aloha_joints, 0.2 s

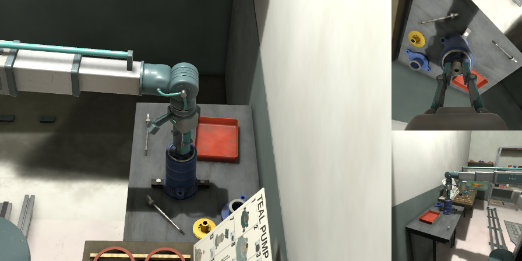R joints 0 86 124 124 0 -87 -38, 756 -5 142, -1 0 -100, -61 79 0, 23. Torso joints 706. Base. Camera 745 -977 1252, 3 68 -73, 100 0 4
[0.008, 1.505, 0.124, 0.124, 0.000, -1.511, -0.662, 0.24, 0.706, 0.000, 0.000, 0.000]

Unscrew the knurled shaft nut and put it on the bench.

[0.009, 1.512, 0.124, 0.124, 0.004, -1.511, -1.226, 0.00, 0.707, 0.000, 0.000, 0.000]
